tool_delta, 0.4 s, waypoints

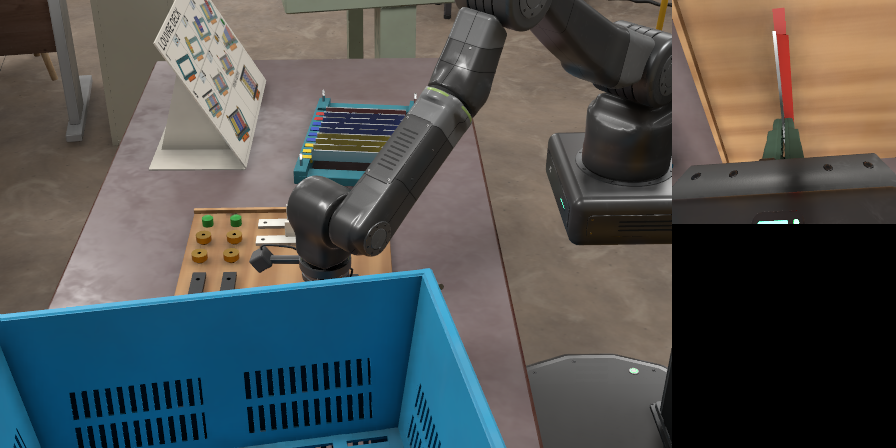R -32 898 1127, 0 100 0, 1 0 100, 2. Base. Camera 951, -1 53 85, 100 2 0

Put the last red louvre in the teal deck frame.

R495545440500500501498 B500500500
